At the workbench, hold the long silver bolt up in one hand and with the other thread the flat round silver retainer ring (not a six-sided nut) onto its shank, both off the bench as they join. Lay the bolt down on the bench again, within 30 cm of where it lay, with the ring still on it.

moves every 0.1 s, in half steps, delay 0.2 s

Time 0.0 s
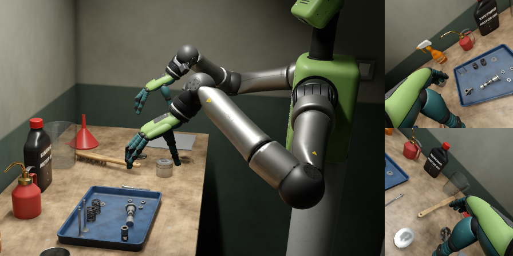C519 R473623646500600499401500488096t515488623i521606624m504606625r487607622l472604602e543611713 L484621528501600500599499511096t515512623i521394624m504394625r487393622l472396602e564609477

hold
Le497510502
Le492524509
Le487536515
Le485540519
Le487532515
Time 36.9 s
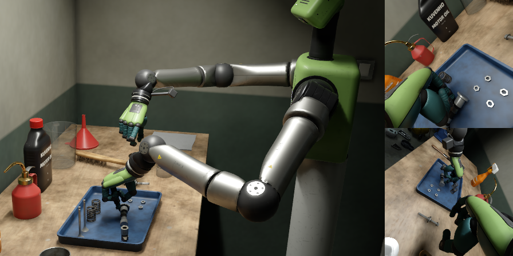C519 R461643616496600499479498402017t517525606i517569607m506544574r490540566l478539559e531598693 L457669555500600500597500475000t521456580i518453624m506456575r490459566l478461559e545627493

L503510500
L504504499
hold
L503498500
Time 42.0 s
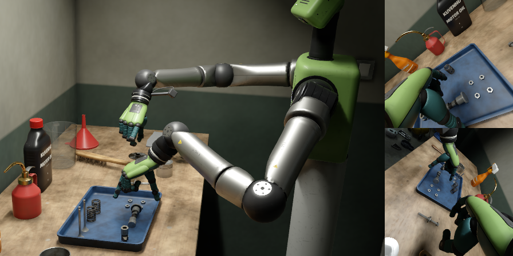C519 R461643616496600499479498402017t517525606i517569607m506544574r490540566l478539559e531598693 L470660556500600500600500500072t515512623i515395624m506456575r490459566l478461559e548626490

Li499511501
Lt500489500i500512501
Lt500491500i500511500
Lt500491500i500511500
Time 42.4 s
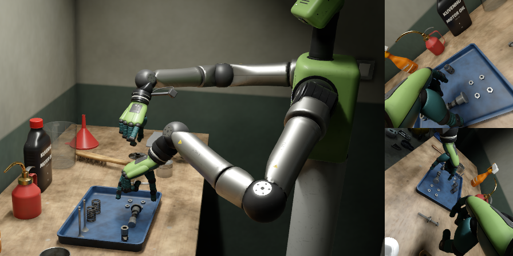C519 R461643616496600499479498402017t517525606i517569607m506544574r490540566l478539559e531598693 L470660556500600500600500500054t515500625i515406626m506456575r490459566l478461559e548626490

Lt500490500i500510500
Lt500490500i500510500
Lt500492500i500511500
Lt500492500i500511500
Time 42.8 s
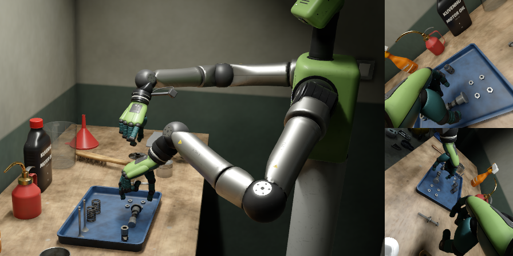C519 R461643616496600499479498402017t517525606i517569607m506544574r490540566l478539559e531598693 L470660556500600500600500500033t515487625i515421626m506456575r490459566l478461559e548626490

Lt500492500i500506500
Lt500499499i500505499r500500499
Lt501493498i501510498m500500498r500500498l501499499
Lt500497500i500501500m500499500r500501500l501499500
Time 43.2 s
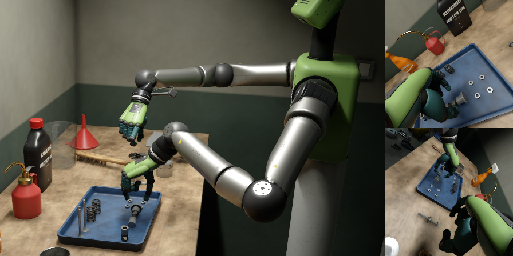C519 R461643616496600499479498402017t517525606i517569607m506544574r490540566l478539559e531598693 L470660556500600500600500500022t515480625i515430625m506457574r490459566l478461559e548626490

Lt500494499i500504499m500500499r500500499
Lt499501501i499496501m500500501r500500501l500500501
Lt500501500
L500502500
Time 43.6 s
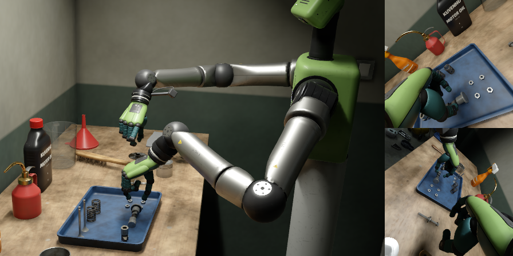C519 R461643616496600499479498402017t517525606i517569607m506544574r490540566l478539559e531598693 L470660556500600500600500500018t515477624i515431625m506457574r490460566l479461560e548626490

hold
L500502500
L500502500
L500504500
L500504500
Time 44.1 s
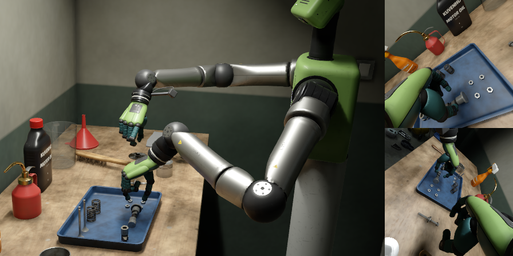C519 R461643616496600499479498402017t517525606i517569607m506544574r490540566l478539559e531598693 L470661556500600500600500500019t515477624i515430626m506457574r490460566l479461560e548626490

L500504500
L501506502
L501508502
L500508500
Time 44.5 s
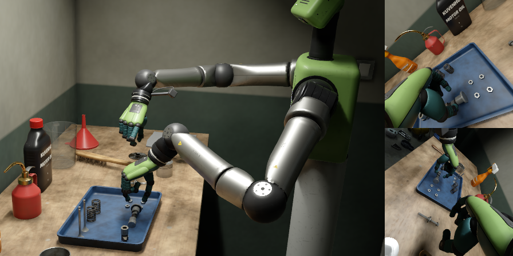C519 R461643616496600499479498402017t517525606i517569607m506544574r490540566l478539559e531598693 L470662556500600500600500500019t515477624i515430626m506457574r490460566l479461560e548626490

L500508500
L500510500
L500512500
L500514500
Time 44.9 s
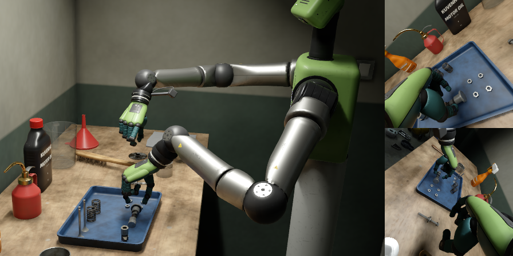C519 R461643616496600499479498402017t517525606i517569607m506544574r490540566l478539559e531598693 L470664556500600500600500500019t515477624i515430626m506457574r490460566l479461560e549627490

L500514500
L500514500
L500514500
L500512500
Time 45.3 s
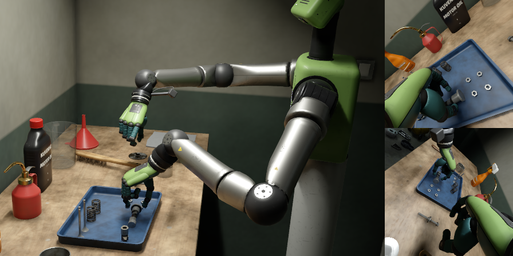C519 R461643616496600499479498402017t517525606i517569607m506544574r490540566l478539559e531598693 L470667556500600500600500500019t515477624i515430626m506457574r490460566l479461560e550628490

L500510500
L499510498
L499508498
L500504500
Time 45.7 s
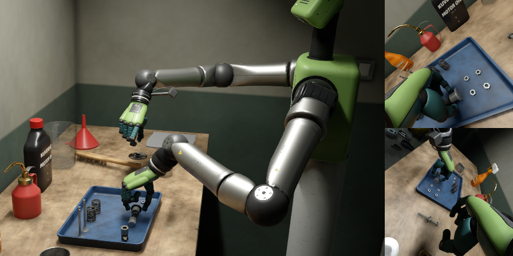C519 R461643616496600499479498402017t517525606i517569607m506544574r490540566l478539559e531598693 L470669556500600500600500500019t515477624i515430626m506457574r490460566l479461560e550628491

hold
hold
L498506501t500497500i500502500
L497510500i500505499
L497510500t500492499i501510498m500500498r500500498l500500498
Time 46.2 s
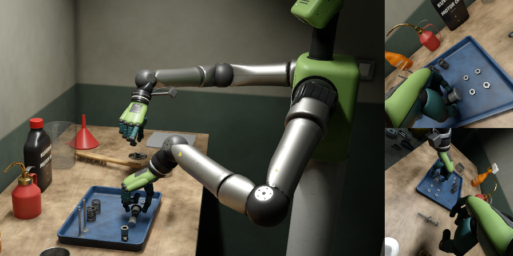C519 R461643616496600499479498402017t517525606i517569607m506544574r490540566l478539559e531598693 L470670556500600500600500500018t515477624i515430626m506457574r490460566l479461560e550629491

L500508500t500499500i500502500m500500501r500500499l501500500
L500506500t500495499i500504499m500500499l500500499e497496500
L497502500t500502501i500495501m500500501r500500501l500500501
hold
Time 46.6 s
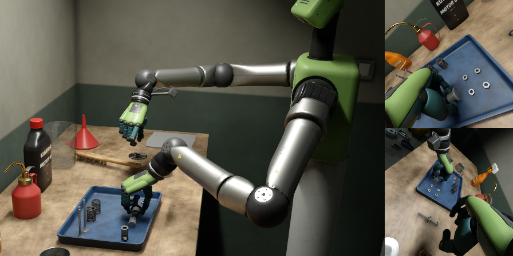C519 R461643616496600499479498402017t517525606i517569607m506544574r490540566l478539559e531598693 L469672556500600500600500500011t515472624i515436625m506457574r490460565l479461559e550629491

L496496501i500496501
L496494501t500501500
L497496500
L497496500
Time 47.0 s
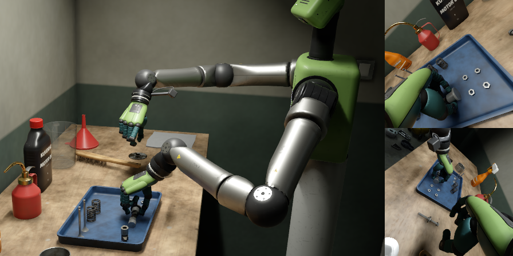C519 R461643616496600499479498402017t517525606i517569607m506544574r490540566l478539559e531598693 L468671556500600500600500500014t515474625i516432626m506457574r490460566l478461560e550629491

L496496498
L496496501
L497498500
hold
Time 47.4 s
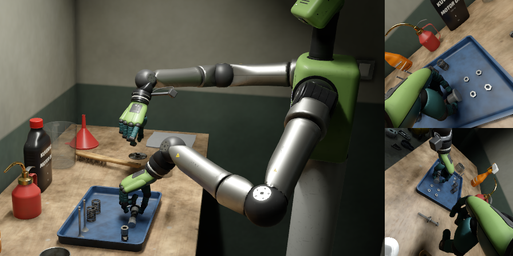C519 R461643616496600499479498402017t517525606i517569607m506544574r490540566l478539559e531598693 L468671556500600500600500500015t515474624i516432626m506457574r490460566l478461560e549629491

L500500500
hold
hold
hold
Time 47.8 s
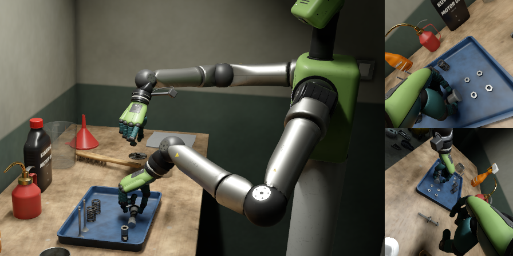C519 R461643616496600499479498402017t517525606i517569607m506544574r490540566l478539559e531598693 L468670556500600500600500500015t515474624i516432626m506457574r490460566l478461560e549629492

L504502499499498511500
L509504498498496524500
L509506498500496530500
L507508500500496530500
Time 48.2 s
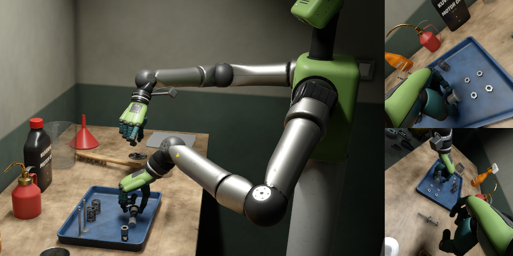C519 R461644616496600499479498402017t517525606i517569607m506544574r490540566l478539559e531598693 L468671556494600499600506501015t515474624i516432626m506457574r490460566l478461560e552629490

L504506499499498518500
hold
L500500500
L500500500
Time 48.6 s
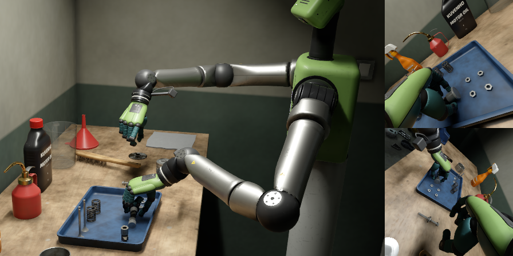C519 R461643616496600499479498402017t517525606i517569607m506544574r490540566l478539559e531598693 L469672556477597499597523503014t515474624i516432626m506457574r490460566l478461560e556630489

hold
hold
hold
hold
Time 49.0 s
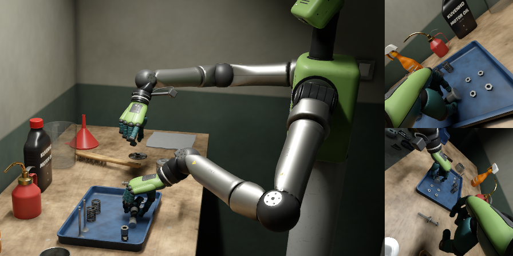C519 R461644616496600499479498402017t517525606i517569607m506544574r490540566l478539559e531598693 L469672556477597499597523503014t515474624i516432626m506457574r490460566l478461560e556630489

Lt500495500i500506500
hold
Lt500495500i500506500
Lt500500499
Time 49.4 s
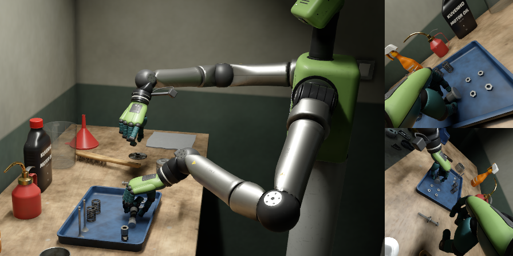C519 R461643616496600499479498402017t517525606i517569607m506544574r490540566l478539559e531598693 L469672556478597499597522503010t515471624i516436626m506457574r490460566l478461560e556630489

Lt500496499i500506498r500500499l501500499
Lt500492498i501510497m500500497r500500497l501500497
Lt501491498
Lt501490498m500500497r500500497
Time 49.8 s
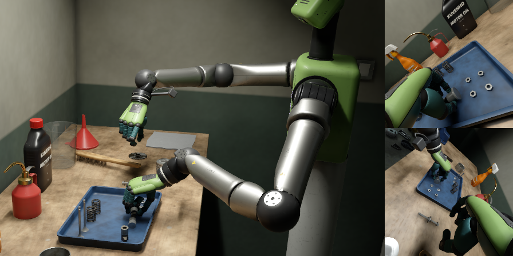C519 R461643616496600499479498402017t517525606i517569607m506544574r490540566l478539559e531598693 L469672556478597499597523503008t515471624i515438625m506457573r490460565l479461559e556630489

L498500501502500496500m500500497r500500497l501500498
L496500501502498486500m500500497l501499498
L492498499500498477500t501491498m500500497r500500497l501499498
L492498499501498472500m500500497r500500497l500500498
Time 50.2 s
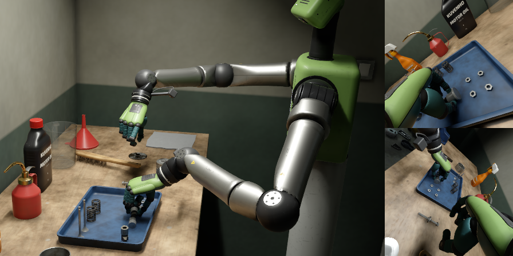C519 R461643616496600499479498402017t517525606i517569607m506544574r490540566l478539559e531598693 L468672556484599500599516504008t515470624i515438625m506456569r490460561l479460555e555630489

L490500500501498469500
L490500500501498469500m500500497r500499497l500500498
L490500500503500468500
L490502500502500466500m500500497l500499498
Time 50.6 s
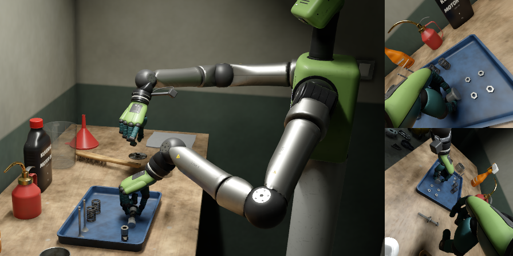C519 R461643616496600499479498402017t517525606i517569607m506544574r490540566l478539559e531598693 L467672556507600500600493506008t515470624i515438625m507456566r490460558l479460553e548631494

L493502500501498474500
L496500501500498487500m500499498r500499499l500499499
hold
hold
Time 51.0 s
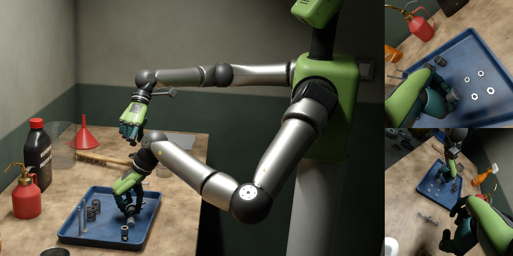C519 R461643616496600499479498402017t517525606i517569607m506544574r490540566l478539559e531598693 L466672556522597501597477506008t515470624i515438625m507456563r490459557l478459551e541631498

Lt501495499i501505499
Lt500499500i500501500m500501500
Lt500501500i500499500
Lt500502500i500499500
Lt500502500i500498500
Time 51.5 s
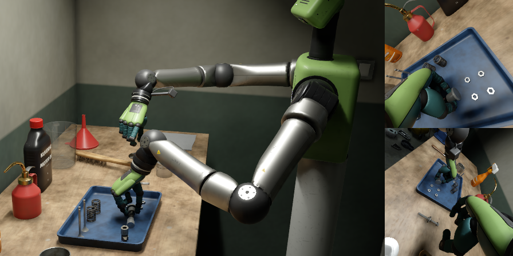C519 R461643616496600499479498402017t517525606i517569607m506544574r490540566l478539559e531598693 L466672556522597501597478506009t515471625i515437626m507456563r490458556l478459551e541631498

Lt500503500i500498500
Lt500501500
hold
hold
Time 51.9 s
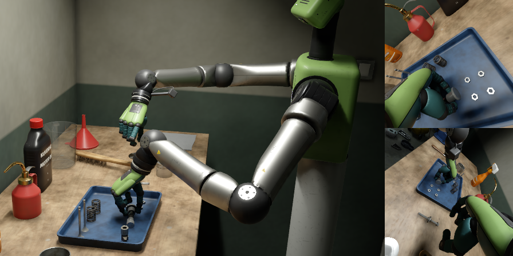C519 R461644616496600499479498402017t517525606i517569607m506544574r490540566l478539559e531598693 L466672556522597501597478506013t514473625i515435626m507456563r490458556l478459551e541631498

hold
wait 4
L502500499499500506500t501503500i500496500m500500502r500501502l500501501
L502500499499500511500t501504500i500495500m500500506r500503503l500500503
L502498499499500516500m500501507r500501506l500501503
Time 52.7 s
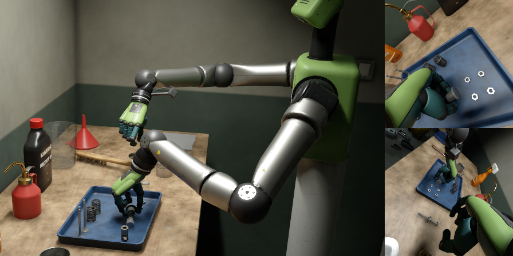C519 R461644616496600499479498402017t517525606i517569607m506544574r490540566l478539559e531598693 L466672556521598501598479506014t515474625i515434626m507456563r490459557l478459551e542631498

L501498502499500516500m500501507l501501506
L501498502500500510500m500500506r500500503
Lr500500502
Lr500500502l500500502
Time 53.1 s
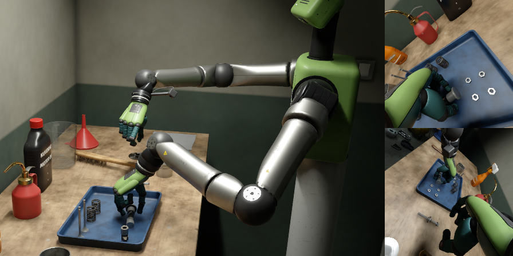C519 R461643616496600499479498402017t517525606i517569607m506544574r490540566l478539559e531598693 L466671556511599501599489506019t515477625i515429626m507457571r490460562l479460556e545631496

hold
L502498499r500500502
L502488499
L500472500
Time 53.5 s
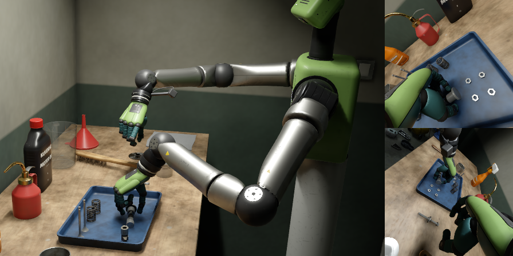C519 R461644616496600499479498402017t517525606i517569607m506544574r490540566l478539559e531598693 L466671556511599501599489506019t515477625i515429626m507457574r491460565l479460559e545631495

L501454502500502503500
L506438501
L513422500499502506500e492466483
L521412501500504507500
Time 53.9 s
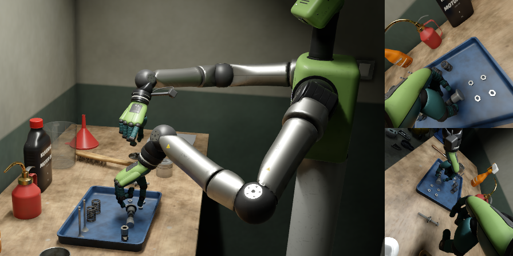C519 R461643616496600499479498402017t517525606i517569607m506544574r490540566l478539559e531598693 L467662556509600501599491505019t515477625i515429626m507457574r491460565l479460559e544628494

L533410500500504507500
L543414500500504507500
L546432500499504508500
L543452500499504506500
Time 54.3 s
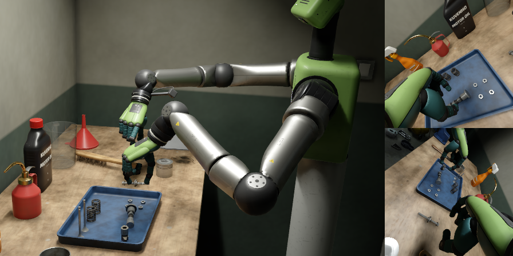C519 R461643616496600499479498402017t517525606i517569607m506544574r490540566l478539559e531598693 L474641556502600500600498503019t515477625i515429626m507457574r491460565l479460559e544620489

L526476501500504503500
hold
L500500500
hold
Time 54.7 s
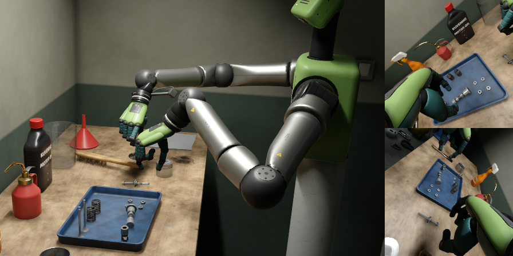C519 R461643616496600499479498402017t517525606i517569607m506544574r490540566l478539559e531598693 L479636556500600500600500500019t515477625i515429626m507457574r491460565l479460559e546615486

hold
hold
hold
hold
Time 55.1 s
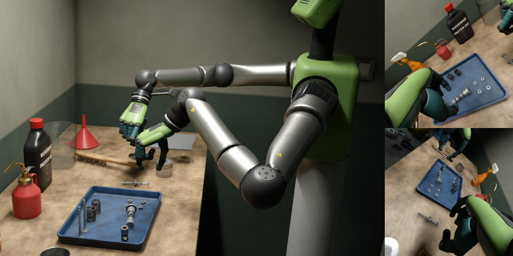C519 R461644616496600499479498402017t517525606i517569607m506544574r490540566l478539559e531598693 L479636556500600500600500500019t515477625i515429626m507457574r491460565l479460559e546615486

hold
hold
hold
hold
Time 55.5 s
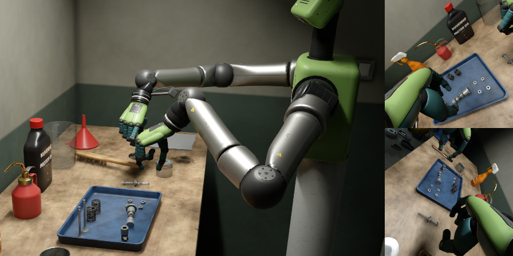C519 R461643616496600499479498402017t517525606i517569607m506544574r490540566l478539559e531598693 L479636556500600500600500500019t515477625i515429626m507457574r491460565l479460559e546615486

done
